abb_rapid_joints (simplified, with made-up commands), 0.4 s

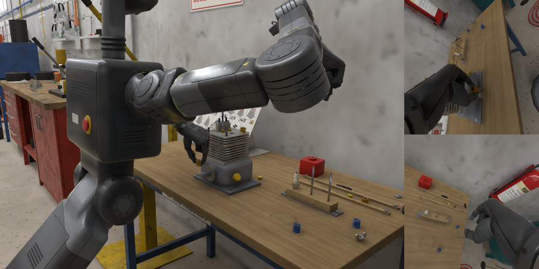R joints 149 78 -114 119 -96 89 -127, 412 -377 1113, 0 0 -100, 97 -26 0, 15, tips 15 26 124, 15 68 125, 6 43 74, -10 41 66, -21 40 59. L joints 92 18 -104 141 37 -81 66, 284 -25 874, 23 13 -97, -51 86 0, 4, tips 15 -33 124, 16 -59 126, 7 -45 63, -10 -42 56, -22 -42 51. Torso joints 251. Base. Camera -352 -892 1233, 58 78 -24, 80 -60 -1
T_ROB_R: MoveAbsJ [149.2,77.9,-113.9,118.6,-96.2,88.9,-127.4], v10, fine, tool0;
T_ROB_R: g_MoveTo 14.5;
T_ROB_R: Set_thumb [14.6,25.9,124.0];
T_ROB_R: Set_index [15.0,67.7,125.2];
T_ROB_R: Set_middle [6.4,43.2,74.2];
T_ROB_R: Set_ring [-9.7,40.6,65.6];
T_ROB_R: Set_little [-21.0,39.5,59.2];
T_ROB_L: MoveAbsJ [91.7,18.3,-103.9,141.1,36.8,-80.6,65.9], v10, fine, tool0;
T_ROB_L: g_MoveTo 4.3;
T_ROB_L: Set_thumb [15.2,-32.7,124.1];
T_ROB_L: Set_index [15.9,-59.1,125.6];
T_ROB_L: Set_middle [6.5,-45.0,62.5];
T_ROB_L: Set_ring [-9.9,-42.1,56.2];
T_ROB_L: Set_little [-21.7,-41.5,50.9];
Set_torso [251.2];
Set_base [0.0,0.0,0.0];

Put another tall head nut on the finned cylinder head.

T_ROB_R: MoveAbsJ [149.1,77.9,-113.9,118.6,-96.2,88.9,-127.4], v10, fine, tool0;
T_ROB_R: Set_thumb [14.7,25.8,124.0];
T_ROB_R: Set_index [14.8,67.3,125.2];
T_ROB_R: Set_middle [6.3,43.3,74.5];
T_ROB_R: Set_ring [-9.7,40.5,65.7];
T_ROB_R: Set_little [-20.7,39.5,59.3];
T_ROB_L: MoveAbsJ [102.9,29.3,-92.2,139.7,57.8,-73.5,52.5], v300, fine, tool0;
T_ROB_L: g_MoveTo 0.0;
T_ROB_L: Set_thumb [17.2,-49.8,118.2];
T_ROB_L: Set_index [18.6,-42.3,119.1];
T_ROB_L: Set_middle [6.5,-45.0,62.4];
T_ROB_L: Set_ring [-10.4,-41.6,56.8];
T_ROB_L: Set_little [-21.0,-40.7,51.5];
Set_base [-0.1,0.1,0.0];
